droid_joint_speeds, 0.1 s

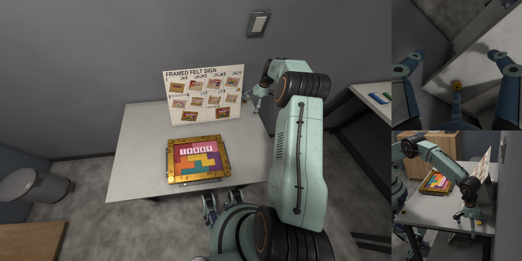R joints 23 54 54 5 62 -131, 589 -259 25, 1 0 -100, -28 96 0, 129, tips 0 -72 146, 62 36 146, -63 36 146. Torso joints 203. Base. Camera 44 200 656, 52 -7 -85, -14 -99 0

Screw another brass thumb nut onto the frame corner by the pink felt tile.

[0.01, -0.07, -0.06, 0.00, 0.13, 0.00, 0.10, 0.000, 0.000, 0.000, 0.000, 0.000, 0.000, 0.000, 0.000, 0.000, 0.000, 0.000, 0.000, 0.00]
